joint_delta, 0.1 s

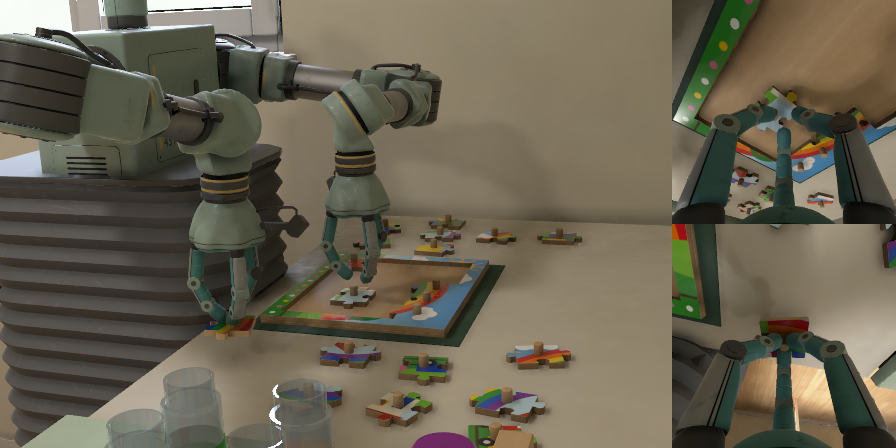R joints 106 59 -119 144 -122 89 -17, 296 -255 62, -4 0 -100, -27 -96 1, 7, tips 0 -11 146, 10 6 146, -10 6 146. L joints 81 13 -88 112 -137 114 132, 390 -12 48, 0 1 -100, 32 95 1, 22, tips 0 19 146, 17 -10 146, -17 -9 146. Torso joints 252. Base. Camera 805 -1209 439, -34 91 -24, 94 34 -5

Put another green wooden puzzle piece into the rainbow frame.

R468342546471520482506493t500507496i490495494m510494494 L522595505494533480409501t500499500i501500500m500500500 B500500500
